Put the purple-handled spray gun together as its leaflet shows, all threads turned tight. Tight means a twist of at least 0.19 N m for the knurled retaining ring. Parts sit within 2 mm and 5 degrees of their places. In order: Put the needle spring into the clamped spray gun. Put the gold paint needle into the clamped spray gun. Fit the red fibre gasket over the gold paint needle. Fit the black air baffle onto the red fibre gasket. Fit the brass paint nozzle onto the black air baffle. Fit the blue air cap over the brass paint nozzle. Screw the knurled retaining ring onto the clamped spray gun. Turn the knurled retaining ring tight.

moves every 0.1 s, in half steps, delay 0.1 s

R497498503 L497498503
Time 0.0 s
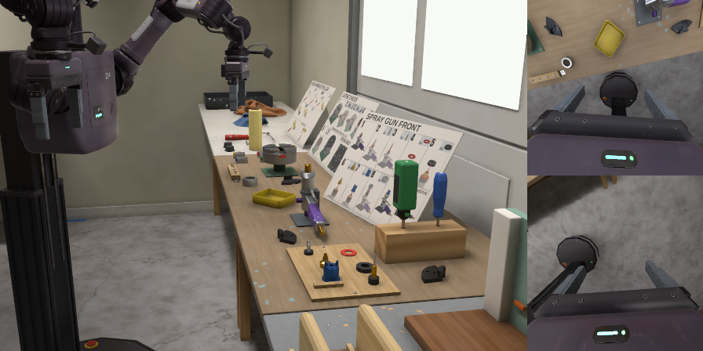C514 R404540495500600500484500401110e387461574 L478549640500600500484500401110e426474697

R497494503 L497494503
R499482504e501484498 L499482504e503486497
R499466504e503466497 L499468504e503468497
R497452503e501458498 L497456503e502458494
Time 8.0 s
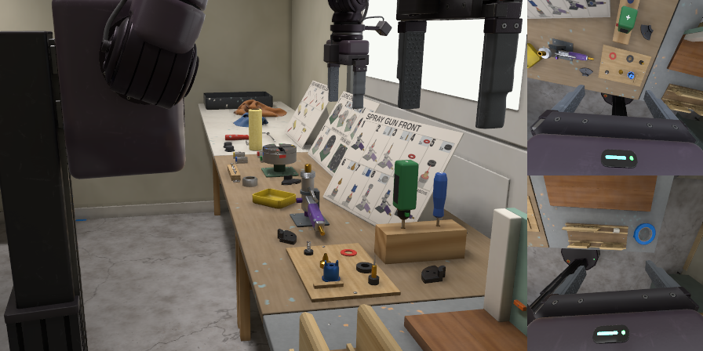C514 R537515372500600500529500404110e487435436 L539536537500600500529500404110e470453568

L474598505
L472598506501502498500
L471598508499502497500e519562541
L472598511498502499460e521570540
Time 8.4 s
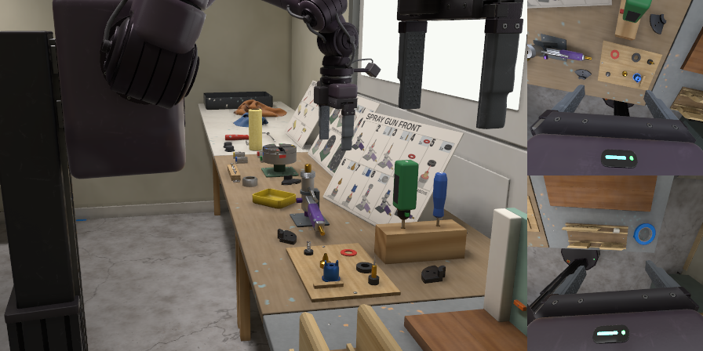C514 R538515372500600500529500404110e487435436 L534558538500600501527501404110e474462577

L472598511500502500460e521574534
L473598509500502500460e517572528
L471598508e513574527
L471598508500502500460e510574525
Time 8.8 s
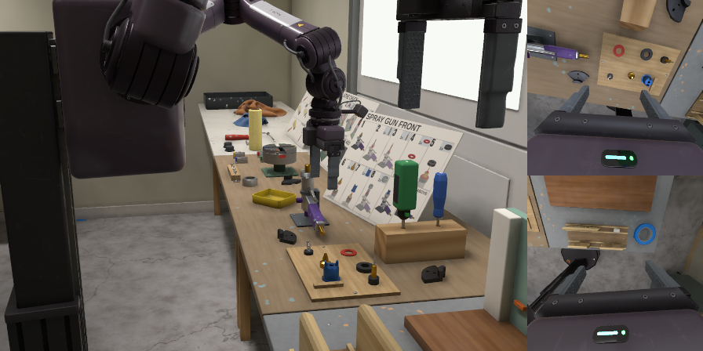C514 R538515373500600500529500404110e487436436 L528583540499600500526500403080e478482586

L472598506501504498460e512568513
L474596507501502498460e508572512
L478584507500502500460e501572515
L483570506500500500460e498570512
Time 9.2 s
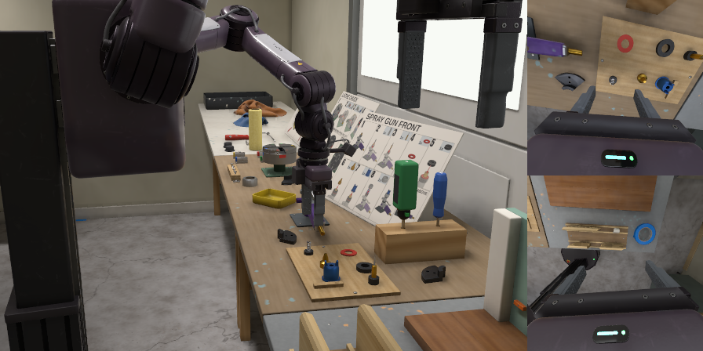C514 R537515372500600500529500404110e487436436 L523604541500600500524500403059e480498589

L490548505501500498465e501544503
L495528502
L496512500
hold
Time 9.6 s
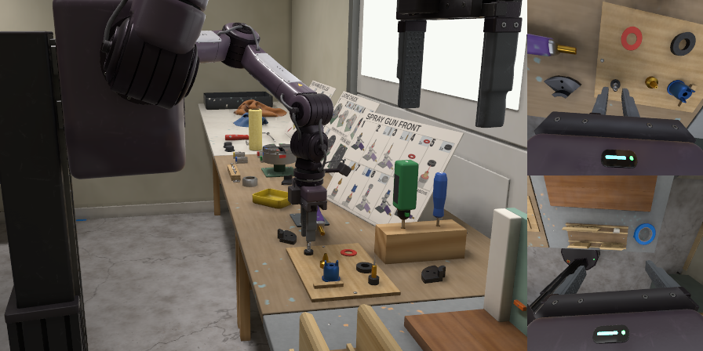C514 R537515373500600500529500404110e487436436 L521611542500600501524501403024e480504590

hold
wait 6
L496498500
hold
L497498501
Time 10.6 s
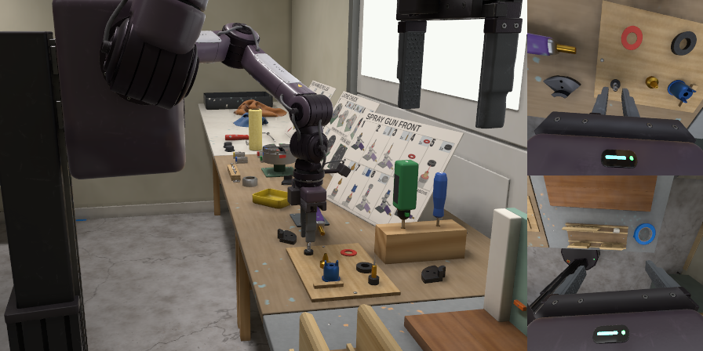C514 R537515372500600500529500404110e487436436 L521611542500600501524501403024e480504590

hold
hold
L500504500
L500508500497500501500
L500514500
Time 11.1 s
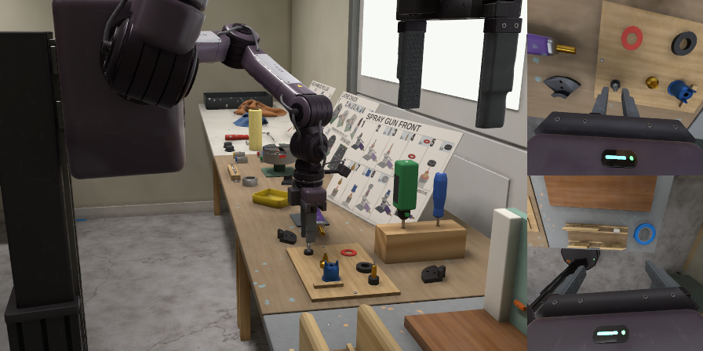C514 R537515372500600500529500404110e487436436 L522612542500600500524500403024e480504590

L499516502500500500500
L497514501
L497510501
hold
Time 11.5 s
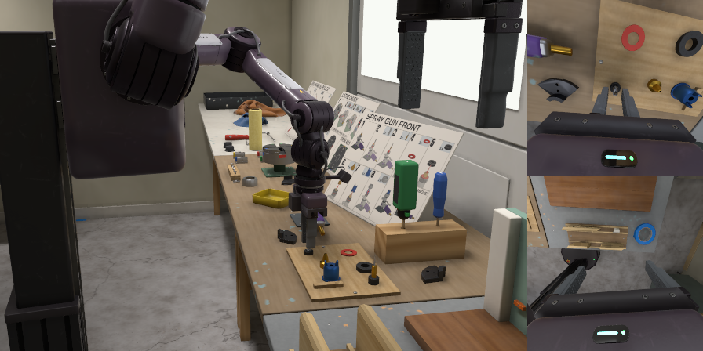C514 R538515372500600500529500404110e487436436 L522615542500600500524500403024e480506589

L498500499
L498500499500500500485
hold
hold
hold
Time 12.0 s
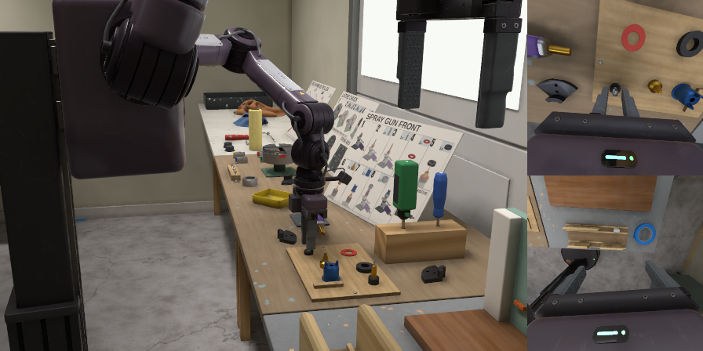C514 R537515372500600500529500404110e487436436 L522616542499600500524500403018e481507589

hold
L497498501501500498497
hold
hold
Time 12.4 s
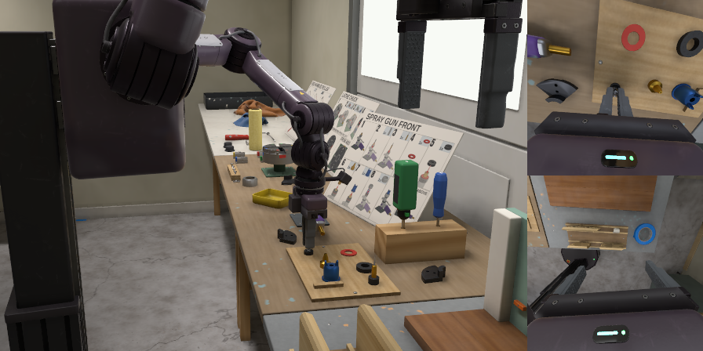C514 R537515372500600500529500404110e487436436 L522616542500600500524500403008e481507589

hold
hold
L497488501
L497474503
L499456515
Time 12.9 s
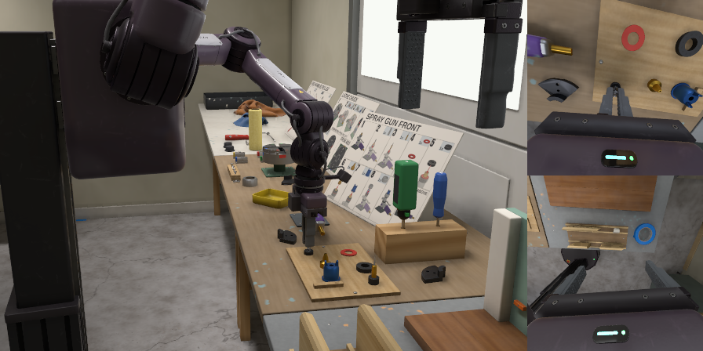C514 R538515372500600500529500404110e487436436 L522613542500600500524500403008e480505590

L498442529
L502434552e466460528
L502432574499498502500e456458532
L503434589e449466534
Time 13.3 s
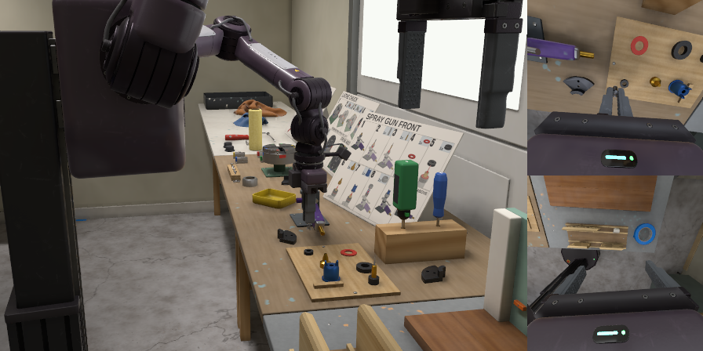C514 R537515372500600500529500404110e487435436 L523599553500600500525500403008e472497596

L503440593500498500500e448470529
L503444593500496500500
L502446595
L504448596500498500500
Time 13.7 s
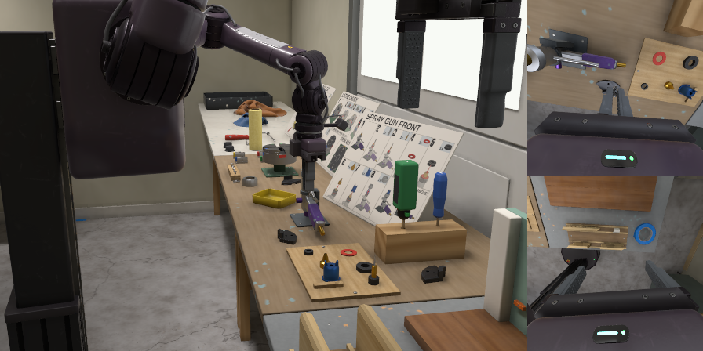C514 R537515373500600500529500404110e487436436 L524587574500600500526500404008e460492602

L504452598
L504458598502498501500e481484506
L505462594e489482500
L504468581500498500500
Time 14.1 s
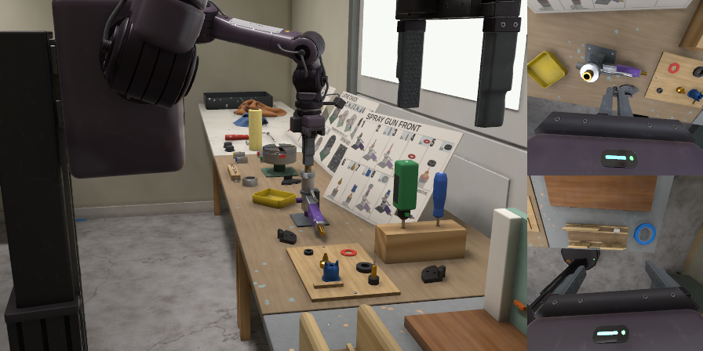C514 R537515373500600500529500404110e487436436 L525577595500600500527500404008e455488604

L502480563
L501494537
L498504516
hold
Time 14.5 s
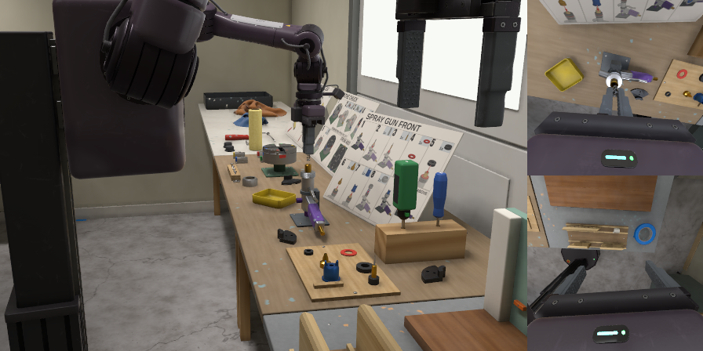C514 R537515373500600500529500404110e487436436 L526575605500600499528499404008e454488604

L498500499503498499500
hold
L498498499500500500500
hold
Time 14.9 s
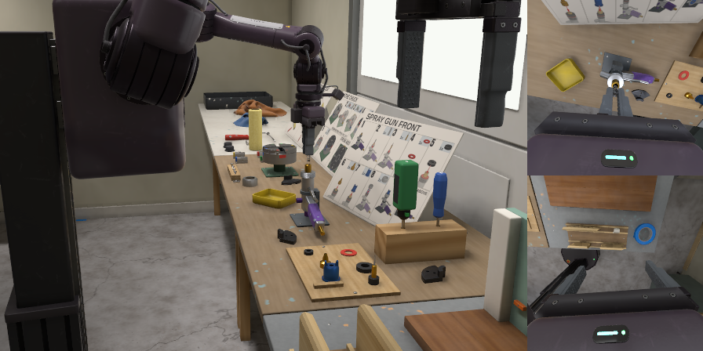C514 R537515373500600500529500404110e487436436 L526576605500600500529500404008e454489605

R498500499
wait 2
L497498497
L498498495
hold
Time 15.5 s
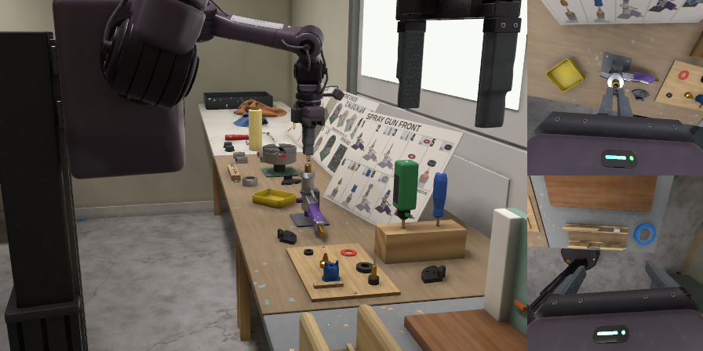C514 R537515373500600500529500404110e487436436 L526576605500600500529500404008e454489605

hold
hold
L498500499
L499502497
L499506497
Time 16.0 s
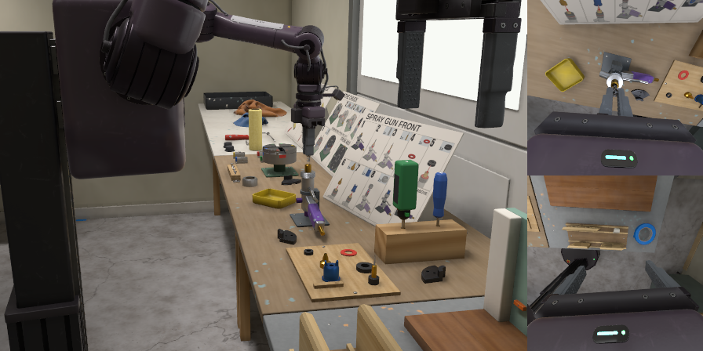C514 R537515373500600500529500404110e487436436 L526576604500600500529500404008e454489604

L499508497
L498510499
L498510499
L496510499
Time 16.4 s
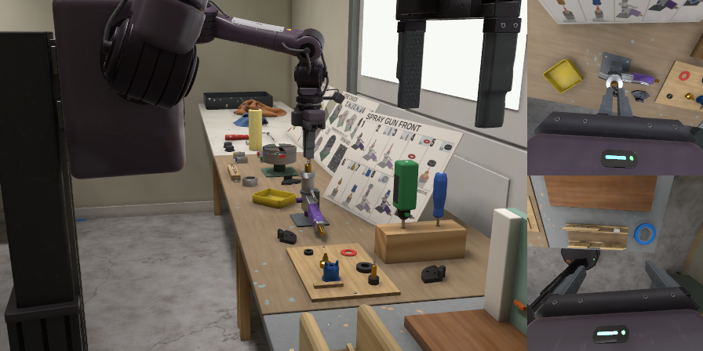C514 R537515373500600500529500404110e487436436 L526578604500600500529500404008e455489605

L496498499
hold
hold
hold
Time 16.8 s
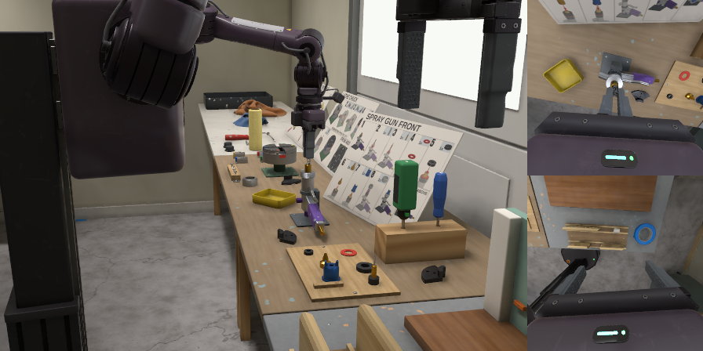C514 R538515373500600500529500404110e487436436 L526578604500600500529500404008e455490605

hold
hold
L498492499
L498488499
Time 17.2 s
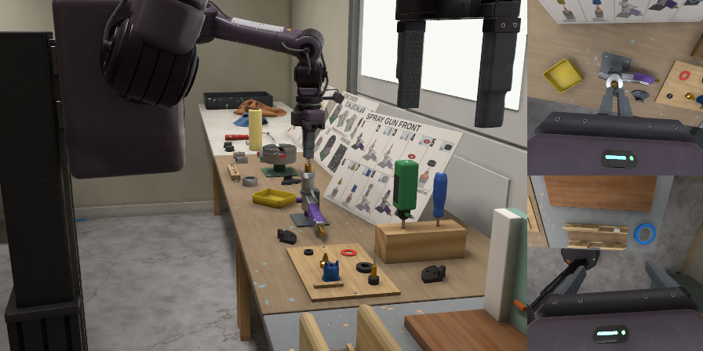C514 R537515373500600500529500404110e487436436 L526577604500600500529500404008e454489605

L498486499
L498486499
hold
hold
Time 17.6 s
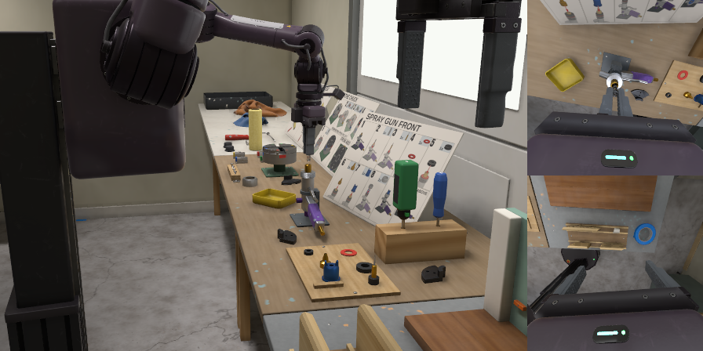C514 R537515373500600500529500404110e487436436 L526575604500600500529500404008e454489605

hold
L497502501
L497506501
L497508501
L497508501
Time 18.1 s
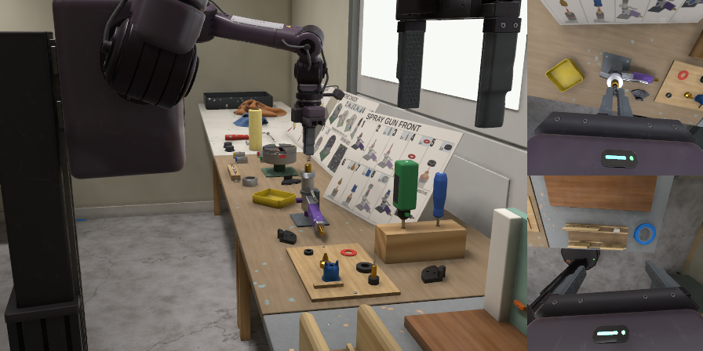C514 R537515373500600500529500404110e487436436 L526576605500600500529500404008e454489605

L498510499
L498510499
L499510497
L498510499
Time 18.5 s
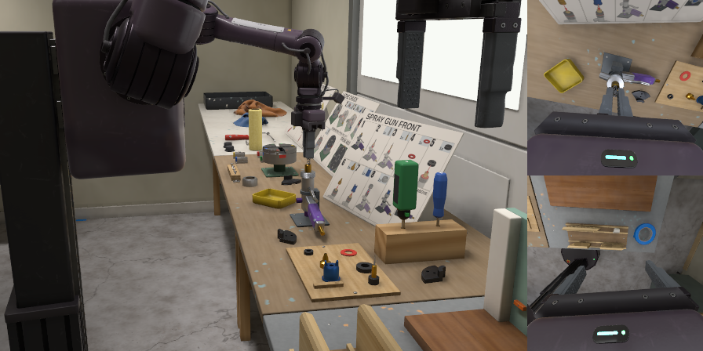C514 R537515373500600500529500404110e487436436 L526578605500600500529500404008e455490605

L500512500
L500510500
L500510500
L498510499
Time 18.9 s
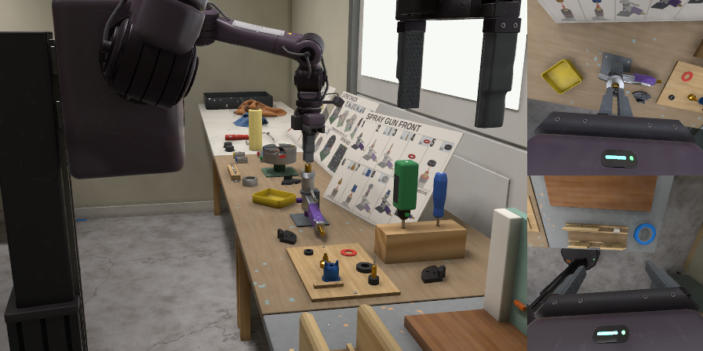C514 R537515373500600500529500404110e487436436 L526581605499600500529500404008e455491605

hold
hold
hold
L500498500501500498516
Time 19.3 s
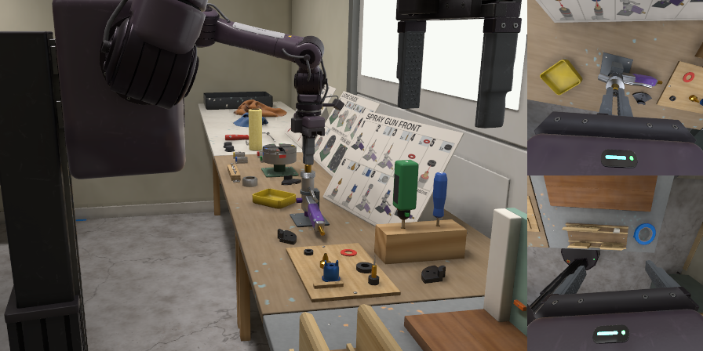C514 R537515373500600500529500404110e487436436 L526582605500600500529500404008e455492605

hold
hold
hold
hold
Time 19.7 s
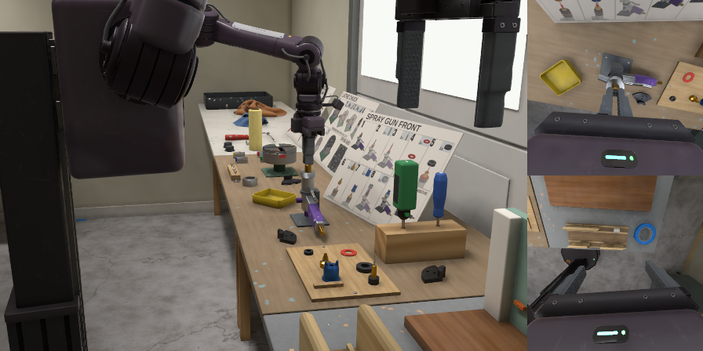C514 R537515373500600500529500404110e487436436 L526582605500600500529500404017e455492605

L498498499
hold
hold
L497490497
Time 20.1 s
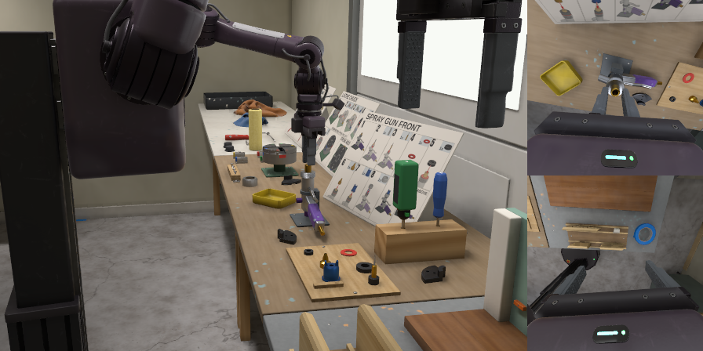C514 R537515373500600500529500404110e487436436 L527582605500600500529500404024e455492605

L499484491
L505484470
L512488447
L518496424500502500500e534492483
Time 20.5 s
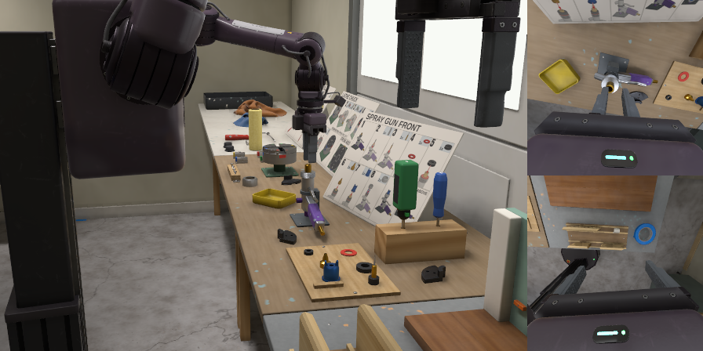C514 R537515373500600500529500404110e487436436 L528579599501600500529500404024e456491604

L520502407e543492478
L523506400500502500500e548498475
L524510398500502500500e554504471
L523514400500502500500e555506467
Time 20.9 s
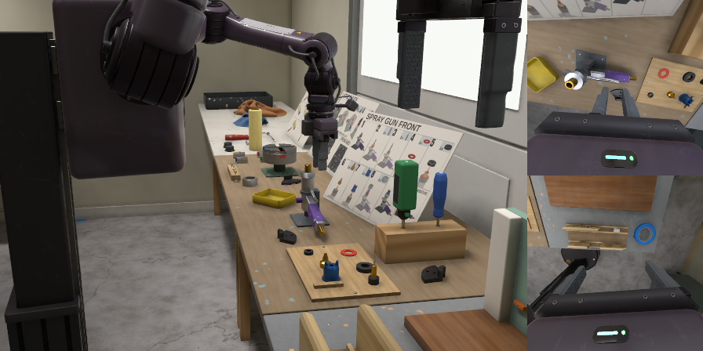C514 R538515373500600500529500404110e487436436 L533581578500600500527500404024e466490599

L521516399e557506462
L522516402500502500500
L523518400
L524518402498502499500
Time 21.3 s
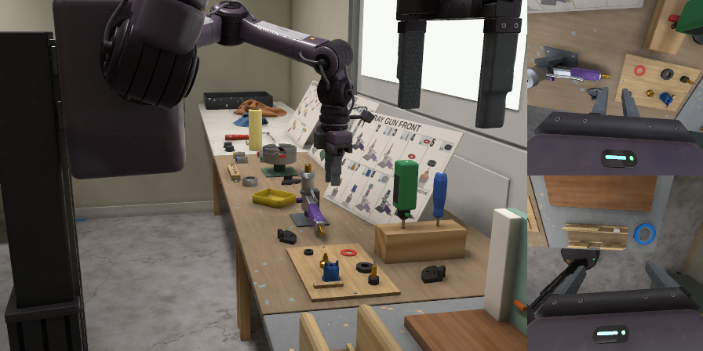C514 R537515373500600500529500404110e487436436 L539585555500600501526501403024e478492590

L524520402498502499500
L522522402e556514436
L522522403500502500500e555514429
L522524403500504500500e549518429
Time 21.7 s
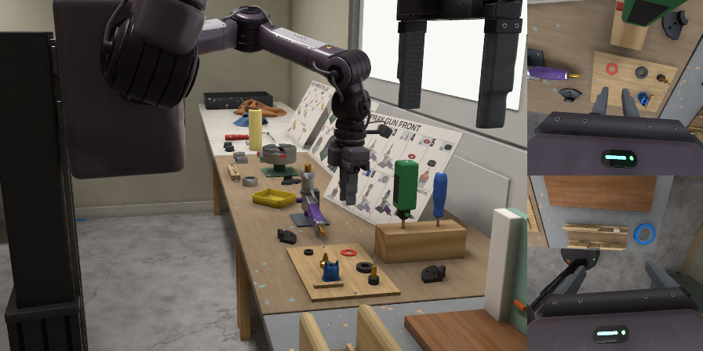C514 R538515372500600500529500404110e487436436 L544590534499600500525501403024e490495576

L522526403e544522425
L521530405e540528423
L521530410499502497500e535528419
Re503500497 L516532425
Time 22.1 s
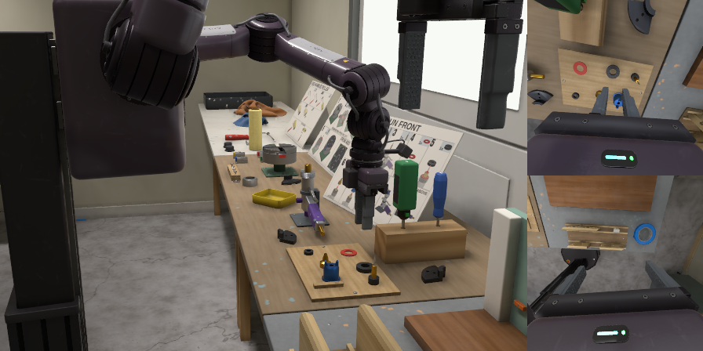C514 R538515372500600500529500404110e487435436 L549596512500600500523500403024e499500559

L511532442
L506526466500502500500
L502518488
hold
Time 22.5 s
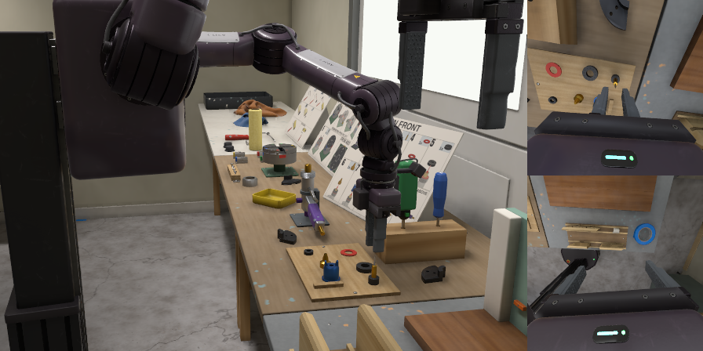C514 R538515372500600500529500404110e486436436 L552603503499600500522500402024e501505550

hold
hold
L497498501
hold
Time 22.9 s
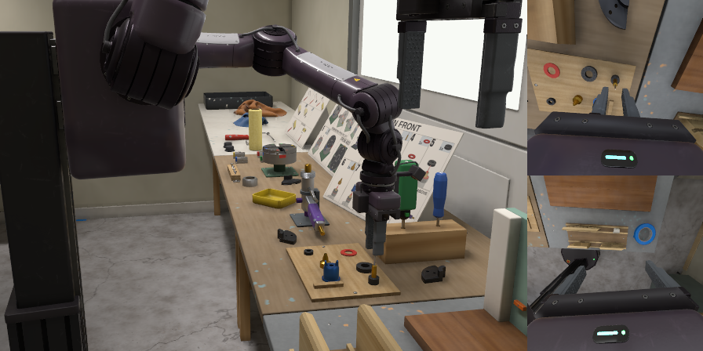C514 R538515372500600500529500404110e486436436 L552603503500600500522500402024e501506550

hold
L497500503
hold
hold
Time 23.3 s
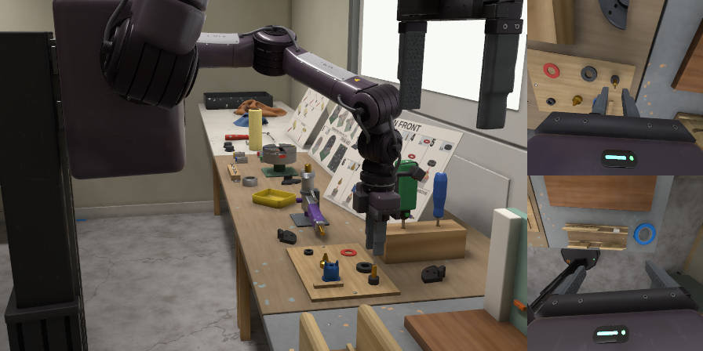C514 R538515372500600500529500404110e487436436 L552603504500600500522500402024e501506550

L497498503
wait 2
L497502501
L497508501
L497518501
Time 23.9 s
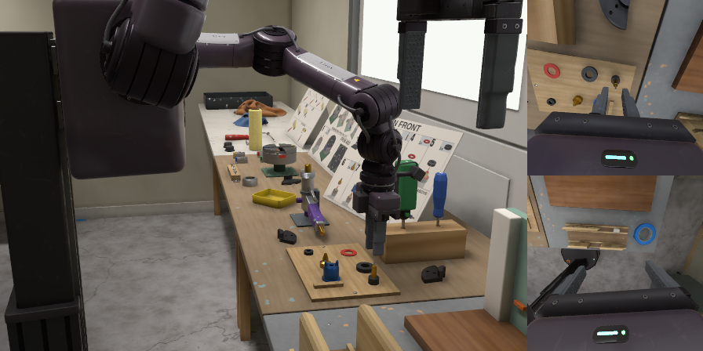C514 R538515372500600500529500404110e487436436 L552604504500600500522500402024e501506550

L497526501
L496530500
L497530501e501514485
L497522501
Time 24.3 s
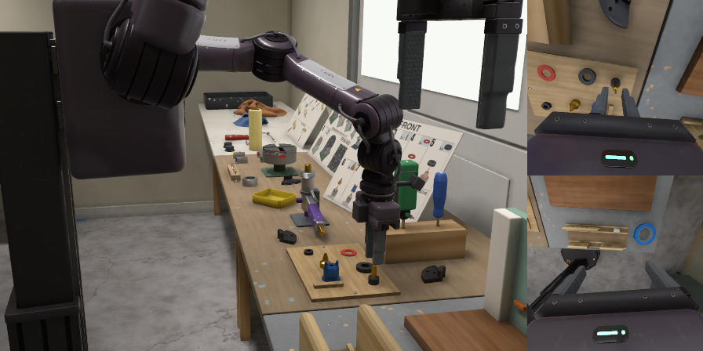C514 R538515372500600500529500404110e486436436 L552610504500600500522500402024e501510548

L497512501
hold
L497500501
L497498501500500500484
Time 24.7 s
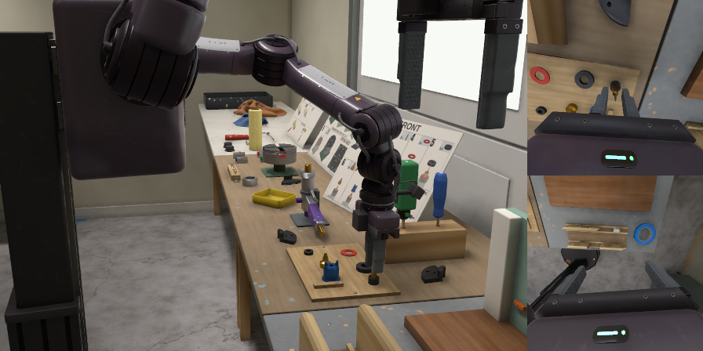C514 R538515372500600500529500404110e486436436 L552613504500600500522500402024e501511548

hold
hold
hold
hold
hold
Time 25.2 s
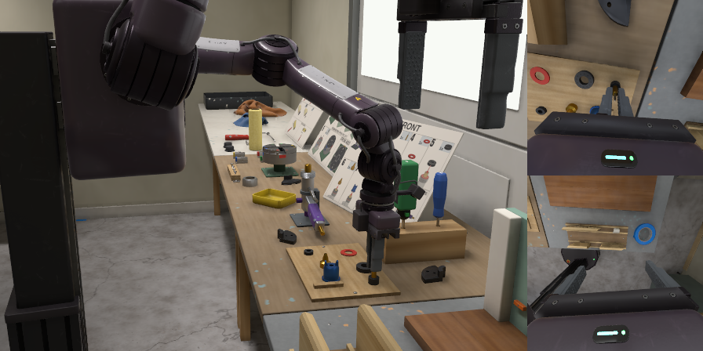C514 R538515372500600500529500404110e486436436 L552613504500600500522500402009e501511548

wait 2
L497488501
L497476503
L495464509
L491456518
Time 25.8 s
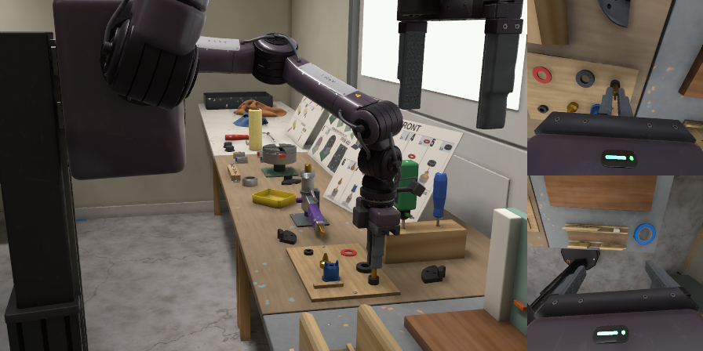C514 R538515372500600500529500404110e486436436 L552609504500600500522500402009e501508550

L486448542500498500500
L481446566
L477450583500498500500e475460572
L472454590
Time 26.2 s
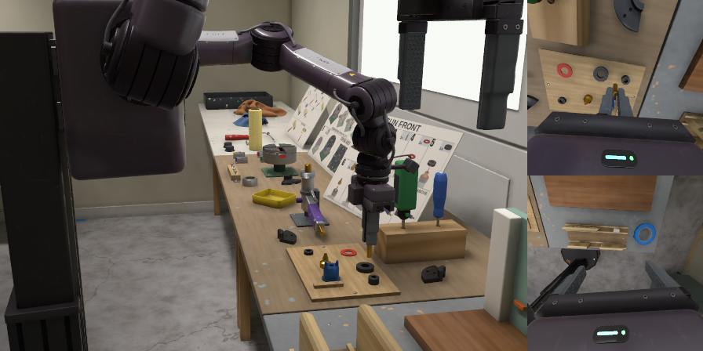C514 R538515372500600500529500404110e486436436 L550600512500600500523500403009e499503559

L471458592500498500500
L473462593
L473464594500498500500
L473464594e452474559
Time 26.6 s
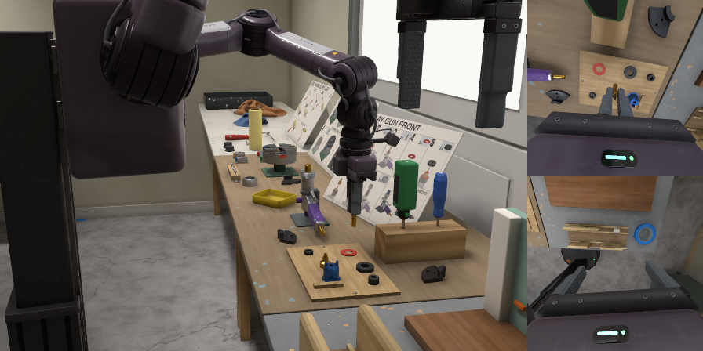C514 R538515372500600500529500404110e487436436 L544590535500600500524500403009e487495580

L472468596500498500500e450476554
L472470596e449482549
L471470598499498502500e452486542
L473470599e452486537
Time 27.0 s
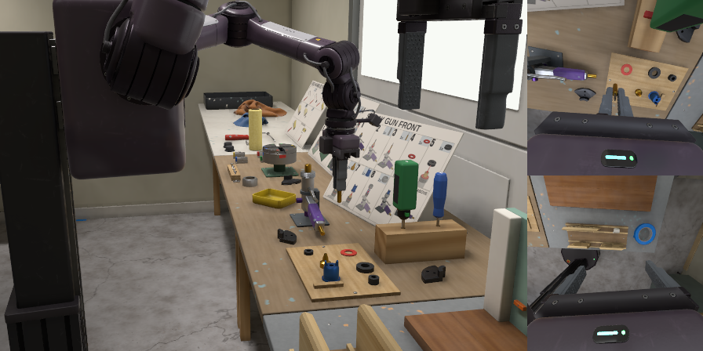C514 R537515372500600500529500404110e487436436 L539584553501600500525500403009e478491590

L474472597500498500500e453474529
L472474596e455474523
L472474596502498501500e455484523
L472476596502496501500e460494521
